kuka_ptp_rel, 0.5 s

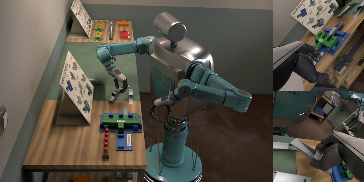R joints 83 41 -63 112 109 -82 -40, 401 -100 100, -6 -2 -100, -33 94 0, 20, tips 15 29 124, 24 64 125, 6 63 125. L joints 127 90 -101 131 102 -64 -4, 408 300 143, -1 0 -100, -71 70 1, 47, tips 15 -15 124, 24 -78 125, 7 -78 125. Torso joints 219. Base. Camera 1357 1408 1137, -50 -70 -50, -83 56 5

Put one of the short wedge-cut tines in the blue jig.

R: PTP_REL {A1 4.56, A2 -29.53, A3 -7.13, A4 -22.73, A5 1.48, A6 -9.79, A7 -18.45}
R: GRIP(5.2)
L: PTP_REL {A1 -0.09, A2 -0.04, A3 -0.08, A4 0.01, A5 -0.10, A6 0.10, A7 0.03}
L: GRIP(47.7)
